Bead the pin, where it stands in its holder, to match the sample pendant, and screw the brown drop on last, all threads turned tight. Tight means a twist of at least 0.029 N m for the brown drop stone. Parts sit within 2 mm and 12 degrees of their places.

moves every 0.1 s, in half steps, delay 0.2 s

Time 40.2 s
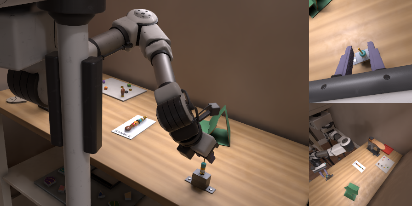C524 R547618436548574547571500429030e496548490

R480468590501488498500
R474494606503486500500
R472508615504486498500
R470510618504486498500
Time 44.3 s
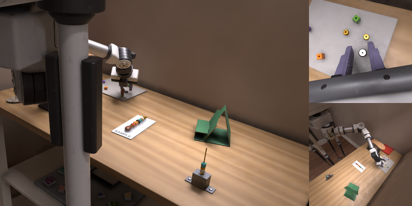C524 R481638588505578562600500492030e410560503

hold
hold
R500502500
hold
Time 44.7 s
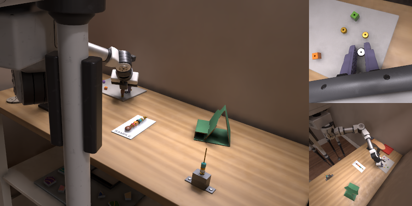C524 R481640588505578562600500492016e411562503

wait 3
R500488500
R502472494e495478496
R512452476500504500500e491460492
R524444449500508500500
R537456421500512500500
R545472402500514500500
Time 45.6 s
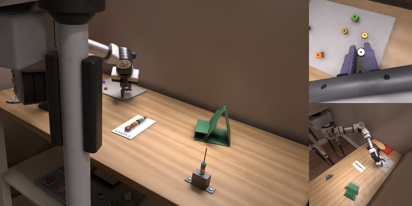C524 R482635586505578562600500491016e410558502

R550482393500514500500
R549484390500514500500e494474492
R549484390500516500500e499474494
R551484392498516499500e507478498
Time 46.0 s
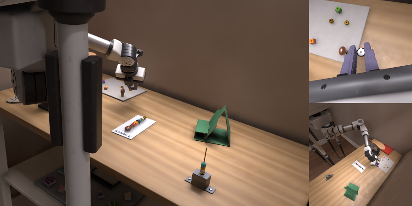C524 R490628568511578562598500482016e406552500

R551484392498516499500
R551484392499516502500
R549484390499516502500
R549482390498514499500e532486508
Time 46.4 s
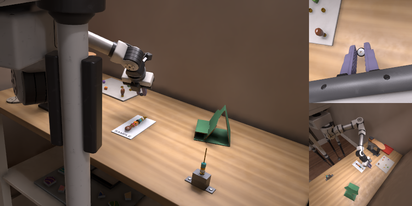C524 R500624547518578560596500472016e407547499

R549484390498514499500e538486511
R551482392500516500500e549484512
R551484392500516500500
R549484390500516500500
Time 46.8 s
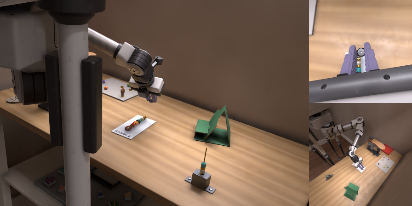C524 R510621525524578558593500462016e413545501

R549484390498514499500
R549482390500514500500e581492515
R551482389500516500500e592492511
R551484389499516502500e597488508
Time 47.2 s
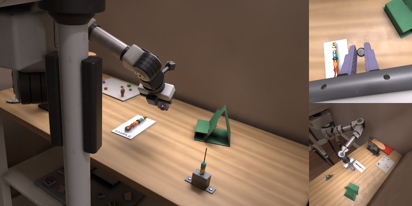C524 R520618503530578555588500452016e425544504

R549484390497516500500
R549484390500514500500
R549482390500516500500
R549482390500516500500
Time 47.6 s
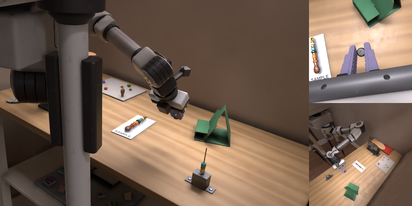C524 R531614481535578551582500443016e444542506

R548484389500516500500
R548484389500514500500e619494463
R547488396498512499500e609492456
R541492407498510499500
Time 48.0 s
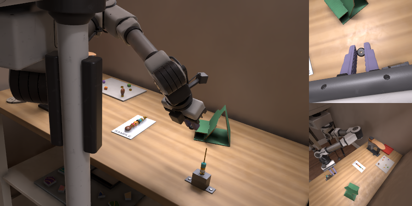C524 R540611459541578547576500435016e468542502

R529498431
R519500456
R509502479500502500500
hold
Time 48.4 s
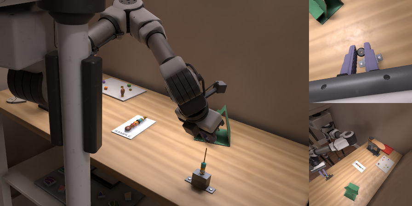C524 R549609440544578544571500430016e487541494

hold
hold
R493502496
R485502493
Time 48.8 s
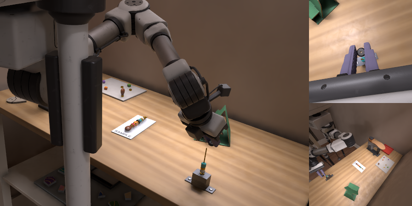C524 R550609438544578544570500429016e490541492

R484504492
R487504494
R493506496
R497506497
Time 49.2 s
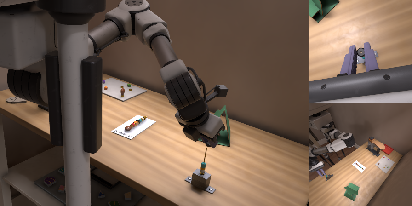C524 R548609437544578544570500429016e491541492

R500508500
R500510500
R500518500
R500528500
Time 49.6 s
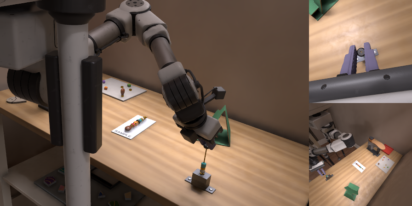C524 R547611436544578544570500429016e491542492

R500540500
R500548500
R500542500
R500532500500500500512
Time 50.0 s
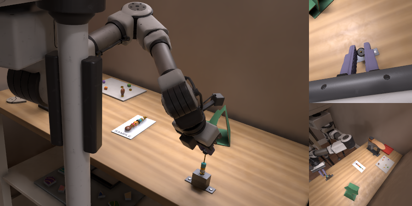C524 R547616436544578544571500429016e493545492

R498518499
R500508500
R500502500
hold
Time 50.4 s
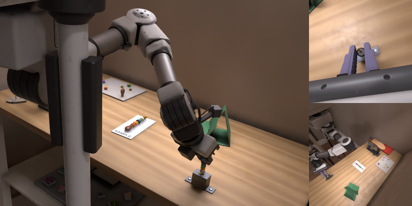C524 R547623436544578544571500429016e495549491

hold
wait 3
R500488500
R499472502
R498444506
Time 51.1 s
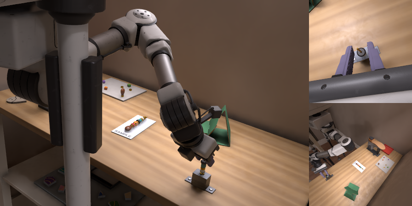C524 R547623436544578544571500429028e495549491

R496428515500498500500
R485442547500494500500
R471470579500490500500
R461498603499486502500e390488549
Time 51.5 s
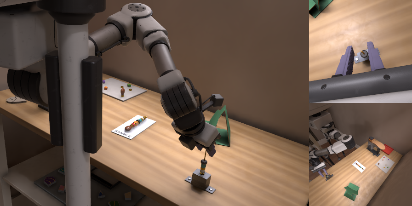C524 R546614437544578544571500429028e491544493

R459510609499486502500
R462514609500486500500
R462514609500486500500
R460516607500486500500
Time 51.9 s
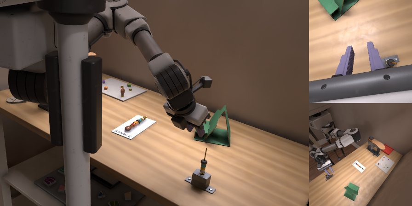C524 R539611455540579547576500435028e471541501

R459516609500486500500
R460516607500488500500
R459516609500488500500e399498497
R460514607500486500500e410498493
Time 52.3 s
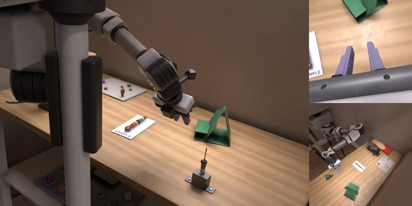C524 R531614477535579550582500443028e448542506

R459514606502486501500
R460514607500486500500
R460516607500486500500
R460516607500486500500
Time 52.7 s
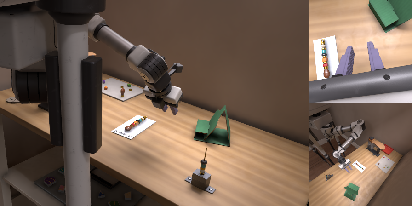C524 R523617498530579553587500450028e429543505

R459516606502488501500e453506487
R459514606502488501500e459500487
R459514606500488500500
R459514606500486500500
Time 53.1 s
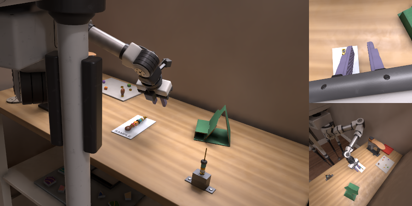C524 R515620520525579556591500459028e417545503

R459516606500486500500
R462514606500486500500
R460514607500486500500e494512501
R459514606500486500500e499510502
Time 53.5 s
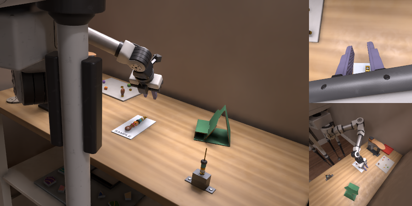C524 R507623541520579558594500467028e411547501

R459514606502488501500
R460516605500488500500
R460516605500486500500
R460514605500486500500
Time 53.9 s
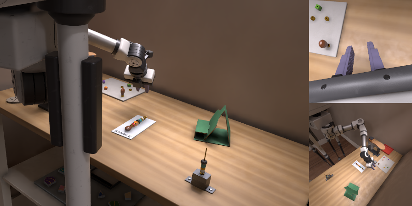C524 R499626562514580559597500476028e410550501

R460514605502488501500
R464514597502488501500
R468516585500488500497
R480520556
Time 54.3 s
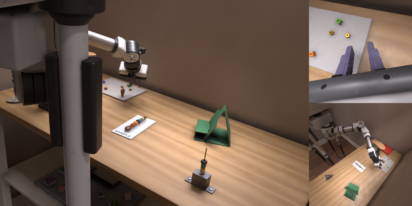C524 R491629583509580560599500485028e413555503

R489522529
R499516507
R502506501502500501500
hold
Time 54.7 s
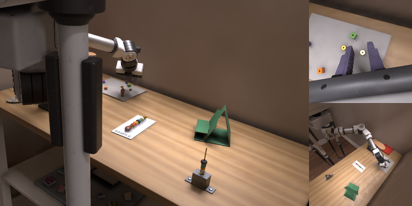C524 R486633596506580560600500490028e417560505

hold
hold
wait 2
R500508500
R498518499e500506500
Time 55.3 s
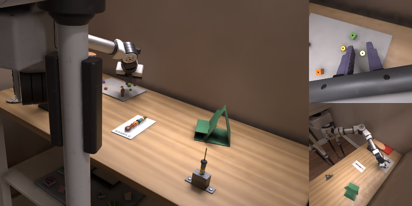C524 R486634596505580560600500490025e417561505

R498528499e504506501
R500530500500500500475e506510502
R500522500
R500510500
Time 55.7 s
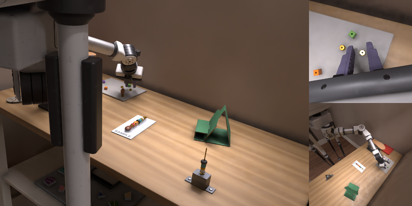C524 R486637596505580560600500491025e418562506

hold
hold
hold
hold
